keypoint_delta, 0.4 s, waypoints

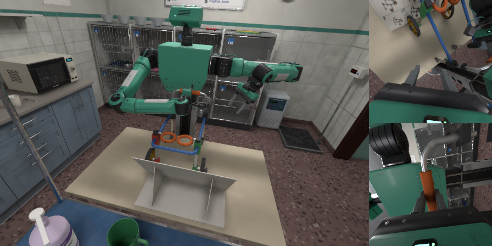R 54 379 980, 22 -2 97, 0 100 2, 25. L 286 386 806, -40 91 9, -53 -32 78, 55. Base. Camera 761, 3 52 85, 100 -5 0

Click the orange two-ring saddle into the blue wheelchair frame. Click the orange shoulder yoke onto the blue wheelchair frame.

R499520500499527501499478500 L500500500 B500500500
